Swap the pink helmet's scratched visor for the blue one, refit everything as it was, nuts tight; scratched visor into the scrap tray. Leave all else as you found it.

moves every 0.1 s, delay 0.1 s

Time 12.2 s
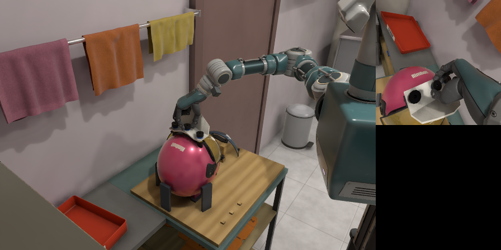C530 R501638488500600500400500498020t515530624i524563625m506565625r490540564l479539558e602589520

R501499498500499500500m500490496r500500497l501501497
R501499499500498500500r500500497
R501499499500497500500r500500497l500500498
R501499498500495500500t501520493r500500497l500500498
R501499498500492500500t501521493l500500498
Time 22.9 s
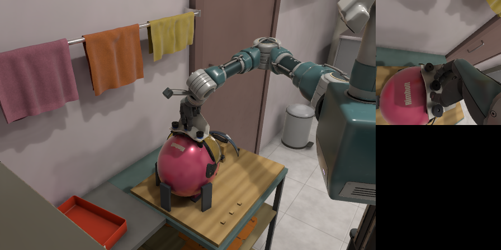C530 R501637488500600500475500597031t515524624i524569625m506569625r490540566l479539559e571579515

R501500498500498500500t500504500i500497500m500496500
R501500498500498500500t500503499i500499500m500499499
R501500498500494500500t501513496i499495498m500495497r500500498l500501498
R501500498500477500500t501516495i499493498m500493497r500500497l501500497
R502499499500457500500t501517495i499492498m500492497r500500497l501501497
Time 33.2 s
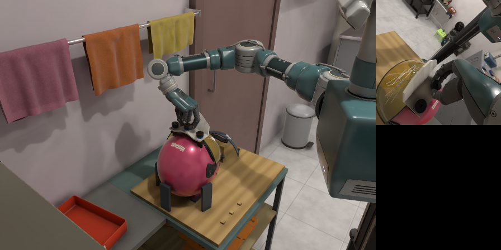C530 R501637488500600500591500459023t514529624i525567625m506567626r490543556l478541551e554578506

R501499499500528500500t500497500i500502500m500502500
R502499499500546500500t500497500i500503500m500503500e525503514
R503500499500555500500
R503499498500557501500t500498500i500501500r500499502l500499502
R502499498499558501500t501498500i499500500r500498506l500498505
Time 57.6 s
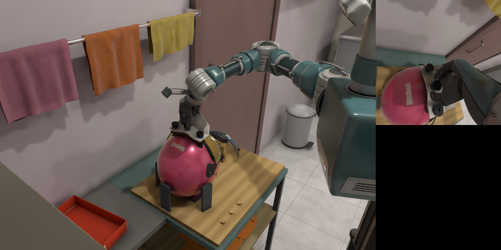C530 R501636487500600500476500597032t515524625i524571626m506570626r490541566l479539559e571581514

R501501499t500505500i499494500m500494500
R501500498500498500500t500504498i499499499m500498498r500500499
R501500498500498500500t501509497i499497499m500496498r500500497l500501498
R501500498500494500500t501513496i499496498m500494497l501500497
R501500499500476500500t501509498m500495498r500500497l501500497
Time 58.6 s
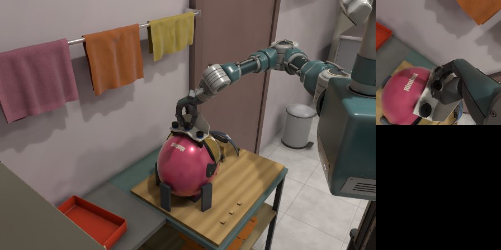C530 R501637488501600500417501555019t516531624i524564625m506566625r490540560l479539555e591582519

R501500499500454500500r500501497l500501498
R501500499500456500500
R501499500500458501500
R500499500500458501500r499501499l500501499
R500499500500458501500
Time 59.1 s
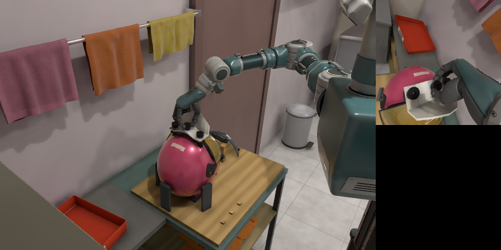C530 R501637488501600501403501477019t516531624i524563625m506565625r491541557l479540552e602582520

R500499499500458500500
R500499500500454500500
R500500499501448500500
R499499499500444500500
R499499499500442500500
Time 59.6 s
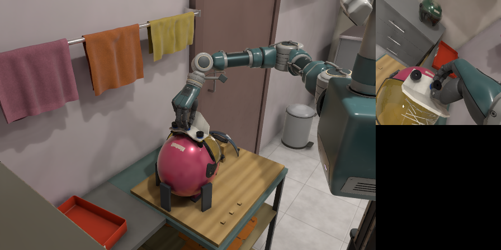C530 R501637488500600501448501414019t516531624i524563625m507565625r490542556l478541551e591583519

R499499499501441499500e444488487
R499500499501441500500t498516495i499494498r500501499
R500499500502441500500
R501500499501442499500
R500498500502459499500
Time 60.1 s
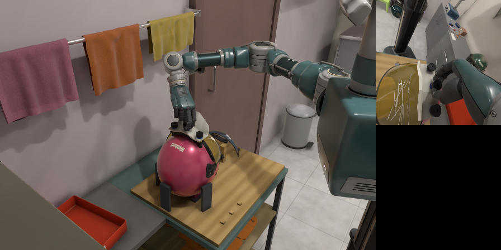C530 R501637488499600499546500411019t516531624i524564625m507566625r490543556l478541551e566582513

R500497499
R502495500502496499500
R502495500
R501496499t500510497i499496499m499491497
Rt500509497m499492497
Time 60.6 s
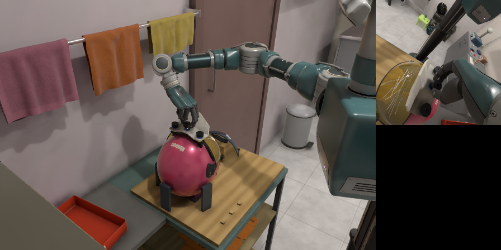C530 R501636489500600500575500433019t515532624i524564625m507567626r490543556l478541551e559581509

hold
hold
hold
R502492499
R505486496500502500500
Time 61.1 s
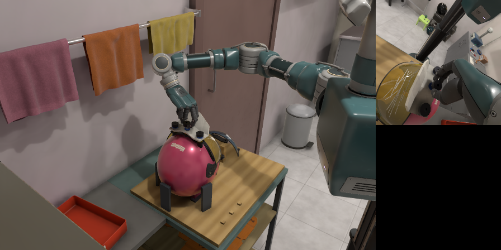C530 R501635488501600500574500433019t515531624i524564625m506566625r490543556l478541551e558581509

R517485488500509500500
R530490479500515500500
R537494475499519501500t500512497
R539497475499521500500t501513496i499495499m500492497
R539501479499521500500t501515495i499494498m500491496
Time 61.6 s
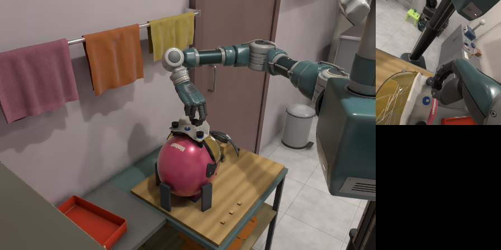C530 R510630482500600501562501421019t515531624i524563625m506566625r490543556l478541551e570581514

R541505484499521500500t501516495m500490496
R544509493499521500500
R546514500499521500500
R547521505499520500500
R546529506500520500500t500510497i499497499m500493497
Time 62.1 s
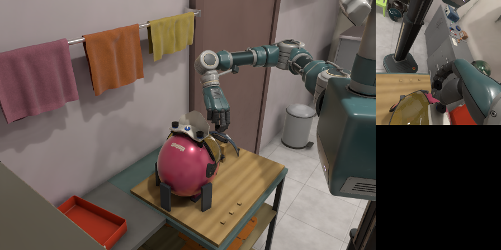C530 R531633476500600500529500404019t515531624i524563625m506566625r490543556l478541551e598582520

R542537506500518499500
R537543504500516499500
R529548503500514500500t500512497i499496499
R524551502500512501500t501514496i499495499m500491497
R522553502500510500500t501516495i499494498
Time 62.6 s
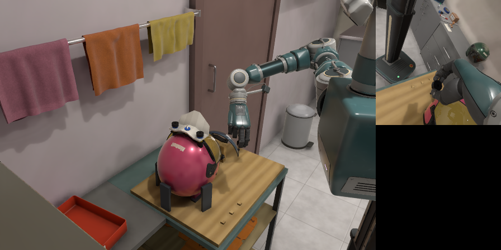C530 R551653479500600500498500400019t515530624i523563625m506566625r490543556l478541551e623580517

R521554502500510500500
R520554501500510500500
R519554501500510500500
R519554501500509501500
R519554501500509501500
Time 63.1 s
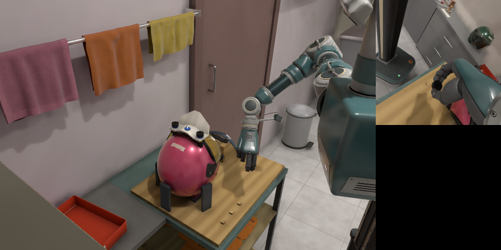C530 R562681481501600500480500402019t515531624i523563624m507566625r490543556l478541551e623580517

R517553501500508500500
R513551500500507500500
R508542500501504500500
R504530499
R501518498
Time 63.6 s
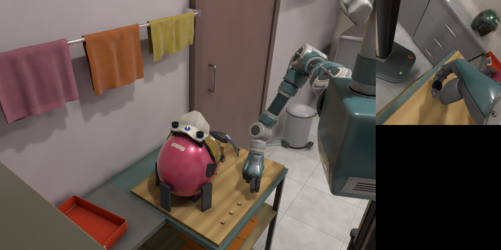C530 R570707481501600500468500405018t515531624i523563624m507566625r490543556l478541551e611588519

R500511498t500510498i500498500m499493498
hold
Rt500511497m499493498
Rt501513496i499496499m500492497
Rt501515495i499495499m500491497
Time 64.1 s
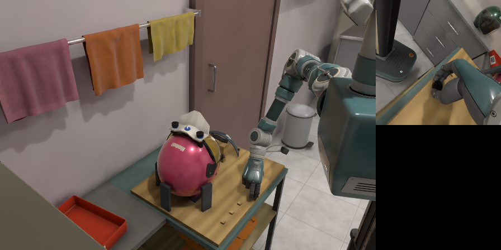C530 R570712481500600500468500405018t515531624i523563625m506566625r490543556l478541551e607591519

Rt501512497i500496499m500493498
Rt500504499i500499499m500498499
Rt500499500i500501500m500501500
Rt500499500i500502500m500501500
Rt500498500i500502500m500502500
Rt500497500i500503500m500502500
Rt500495500i500503500m500503500
Rt500494500
Rt500494501i500502500
Rt500494501
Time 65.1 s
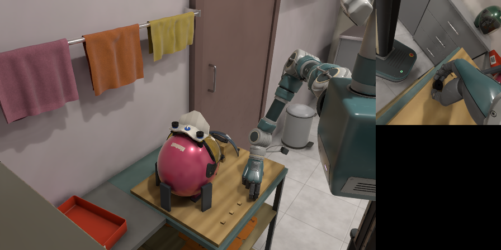C530 R570712481500600500468500405025t515528623i524566624m506570625r490543556l478541551e607591519

R500499499i500502501
R500493500
R500483500t499495501
R498467499500501500500t500499501m500499500r500499502l500499501
R495454497500503500500i500501500r500499503l500499503
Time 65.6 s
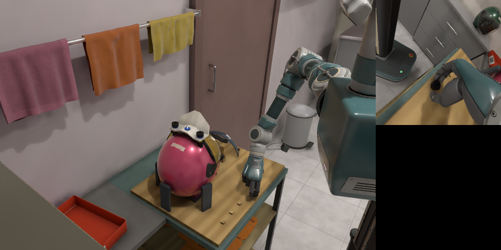C530 R570708481500600500468500405033t515522624i524569625m506571625r490543556l478541551e609589519

R490447497500506500500t500501500r500498507l501497504
R485445496500508500500i500501500l501499505
R482445496499509500500i500501500r500500503
R481445497499510500500r500500502l500500502
R482446497500510500500r500500502l500500502
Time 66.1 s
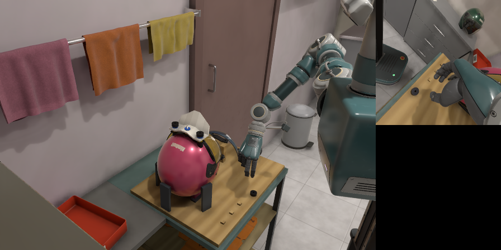C530 R563681481500600500456500410032t515523624i524570625m506570625r490541563l479539557e625577516

R482446496500510500500m501501501r500500502
R482446496499509500500r500500502l500500502
R481446496499510500500
R478447496500511500500
R475449495500512500500l501500500
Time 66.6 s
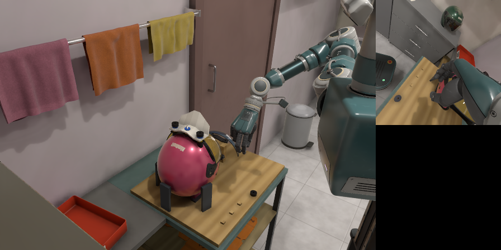C530 R553654480500600500441500419033t515523624i524570625m507571626r490540566l478539559e636570511

R469453494500515500500
R463459494499518500500e486508506
R459467493499519500500e477513510
R457475493499520500500
R456482495500520500500
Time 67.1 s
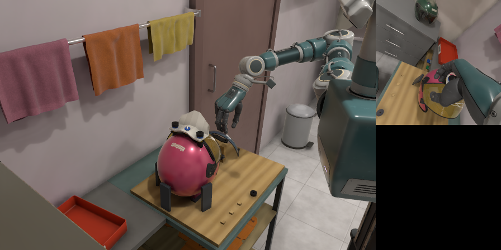C530 R535633477500600500421500439033t515523624i524570625m507571626r490540566l479539559e632572513

R455488499500520500500
R453494509500520500500
R453500518499520500500
R453504525500519500500
R454506529500518501500e466514503
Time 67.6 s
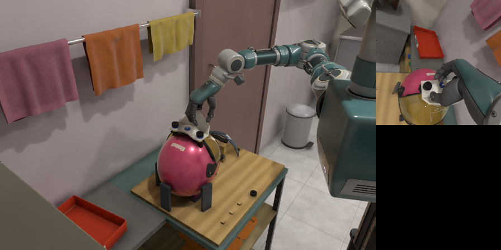C530 R511629482501600499405500470033t515523624i524570625m507571626r490540566l479539559e612582519

R456506529500517501500
R460505527501516500500
R470505520501512500500
R481503513501508501500
R493501506
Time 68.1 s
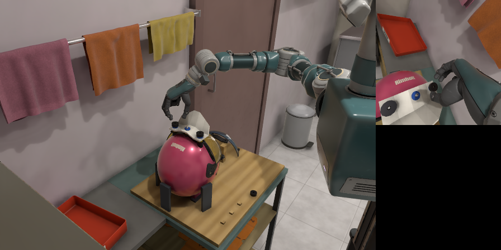C530 R491632496501600500400501496033t515523624i524570625m507571626r490540566l479539559e595589519

hold
R501499499500500500500
hold
hold
R501507499
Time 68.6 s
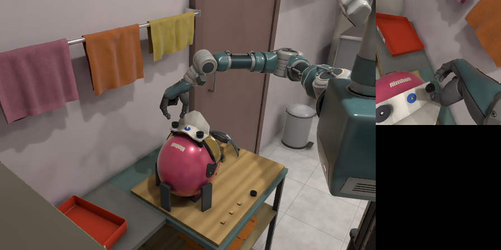C530 R490632497500600500400500498033t515523624i524570625m507571626r490540566l479539559e593590519

R502515499
R502519499
R501518498
R501511498
hold
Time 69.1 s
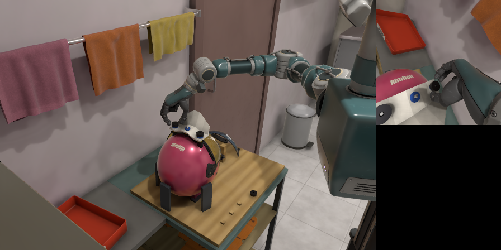C530 R490640497500600500400500498033t515523624i524570625m507571626r490540566l479539559e594591519

hold
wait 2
Rt500503500i500497500m500496500
Rt500505500i500495500m500494500
R501500499m500494500
Rt500504500i500495500m500495500
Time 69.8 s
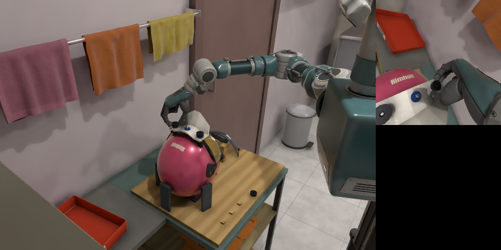C530 R490640497500600500400500498027t515526624i524568625m507568626r490540566l479539559e594591519

Rt500502500i500498500m500498499
Rt501510498i499496499m499494498r500500499l500500499
Rt502520493i498492497m499489495r500500497l500500497
Rt503527490i498488496m499486494
Rt502522492i499490497m499487495r500500497l501501497
Rt501516495i499493498m500490496r500500497
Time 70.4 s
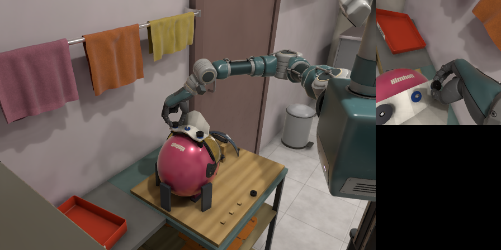C530 R490640497500600500400500498019t516531624i523564625m506565625r490540563l479539557e594591519

R500499499500498500500m500490496l501501498
R500499499500497500500t500516495r500500497l500500498
R501499499500495500500l500500498
R501499499501492500500r500501497l500500498
R501499499501489500500
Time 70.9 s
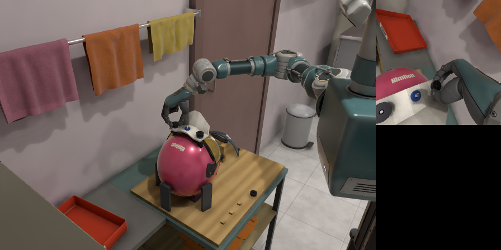C530 R490640497500600500400500494019t516530624i523564625m506565625r490540559l479540553e594591519

R501499499500484501500t500517494l500501498
R501499499500479501500t499516495r499501498
R501499499500477500500
R500499499500478500500t499519493i499491497m499489495r500501499l500501500
R500499499500486500500t500522492i499490497m499488495r500501500l500501500
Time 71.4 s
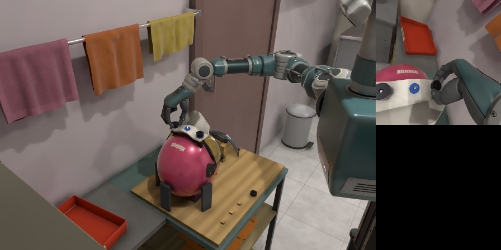C530 R490640497500600500407500464019t516530624i523564625m506565625r490542556l478541551e593592519

Rt500525490i499489496m499487494
hold
hold
R500499499500492500500
R500499499501482500500e491500499
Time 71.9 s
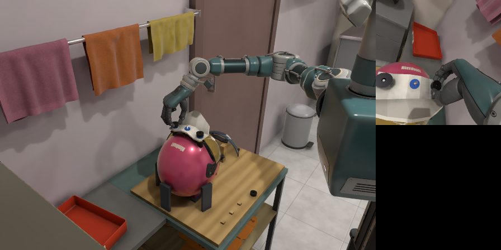C530 R490641497500600500412500453018t516531624i524563625m506564625r490543556l478542551e591593519

R500499499501469500500
R500499500501458500500
R500499500500452500500
R499499499500451500500
R499499499501450500500
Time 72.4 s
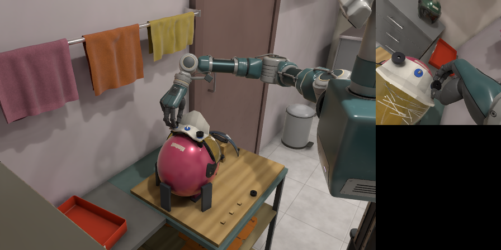C530 R490641497500600500451500413018t516531624i524563625m505564625r490543556l478542551e579596516

R499499499501450500500
R500499499501450500500
R500499499501451500500e455492476
R500499499501455500500t499523491e463484479
R500499499502460500500e470473484
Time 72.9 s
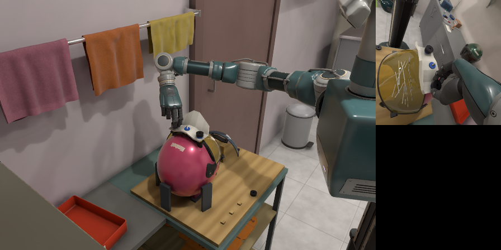C530 R490640497499600499535499406018t516531623i524563625m505565625r490543556l478542551e556596506

R500499499502462500500e475464486
R501499500502460500500
R501499500502461499500
R501499500501474499500
Re493487493
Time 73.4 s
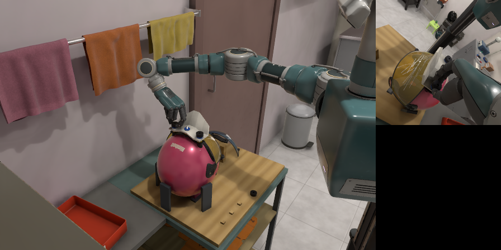C530 R489640497500600499587500451018t514531623i524563624m505565625r490543556l478542551e545582499

R501499500501498500500
Rt501516495i498493498m501489496r500501499
Rt502517494i498492497m500487495
Rt501514495i498493498m500490496
R500497499t500505499i500497500m499496499r500499500
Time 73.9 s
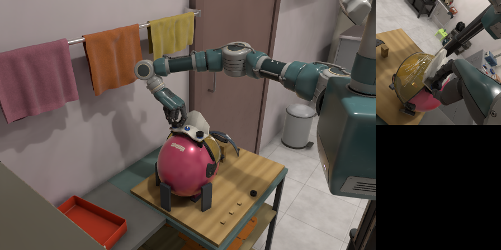C530 R489640498501600499591499460019t513531623i524563624m506566625r490543556l478542551e543579498

R501495499501502501500t500499500i501500500m499500500
R501495499501503501500i501501500m500501500
R501496499501507500500t500499499i500502499m500501499
R501498498500524500500t500498500i500502500m500501499
R502499498500543500500t500496500i500503500m500502499
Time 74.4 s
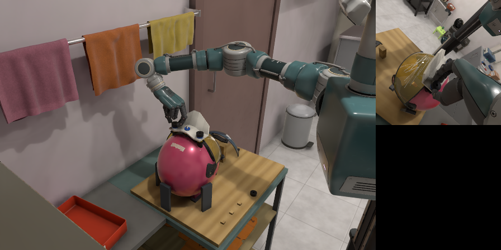C530 R489639498500600500588500452023t513530623i525566625m506569626r490542556l478542551e544579498

R503500499500554500500i500503500m500502500
R503499498499557500500i500502500
R502499497499557500500m500499500
R502499497499557500500t501498501m500499500r500499504l500500502
R502499497500557501500i499500500l501498505
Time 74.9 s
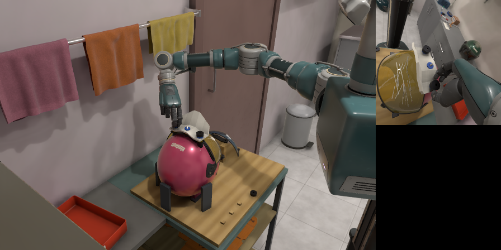C530 R489639498501600500512500401029t513526623i525569625m506570625r490542556l478542551e559582509

R502499497500557501500t501498501i499501501r500499507l501497504
R502499498500555501500r500499505l501498504
R502500498499552501500t501499500m501500500r500499505l500500503
R501500497499547501500r500500502l500500503
R501499497500542501500r500500502
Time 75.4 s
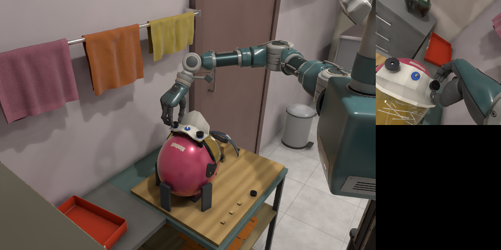C530 R490639497501600500426501433032t515523624i524570626m506570625r490540565l479540558e585582518

R501499497500539500500
R501499497500538500500l500500501
R501500497499538500500
R501499498500538500500
R501500498500541500500
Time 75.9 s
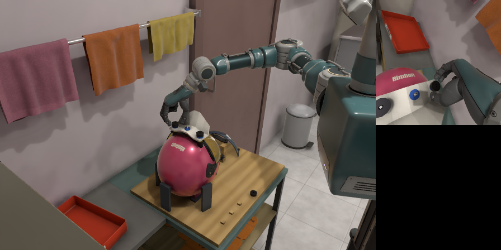C530 R490639497501600500400501495032t515523624i524570626m507570625r490540566l478539559e593581519

R500499498500544501500
R499499498500549501500
R499499498500553500500
R499499498500556499500
R499499499500557499500
